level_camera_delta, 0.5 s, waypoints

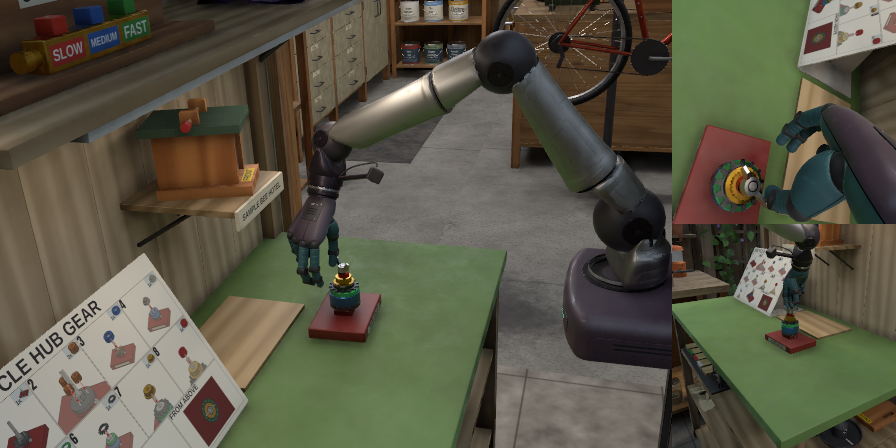R -62 646 1257, 9 98 15, -53 17 -83, 45, tips 13 20 124, 23 80 125, 6 80 125, -10 40 66, -21 39 60. Base. Camera 770, -3 40 91, 100 7 0

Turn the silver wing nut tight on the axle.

R531501496500500500510t500490500m500500500r500500500l500500500 B500500500
